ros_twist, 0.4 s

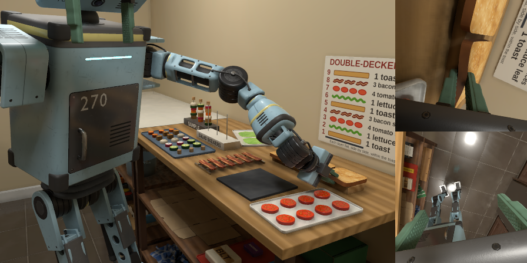R 359 -240 467, 0 0 -100, 0 -100 0, 110. L 659 391 37, 41 73 -55, 27 47 84, 14. Base. Camera 854 -691 457, -53 81 -25, 84 54 0

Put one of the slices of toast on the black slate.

right_twist: {linear: {x: 0.000, y: 0.000, z: 0.000}, angular: {x: 0.00, y: 0.00, z: 0.00}}
right_gripper: {position: 0.110}
left_twist: {linear: {x: -0.004, y: -0.007, z: 0.007}, angular: {x: 0.10, y: -0.05, z: 0.00}}
left_gripper: {position: 0.007}
cmd_vel: {linear: {x: 0.000, y: 0.000}, angular: {z: 0.000}}
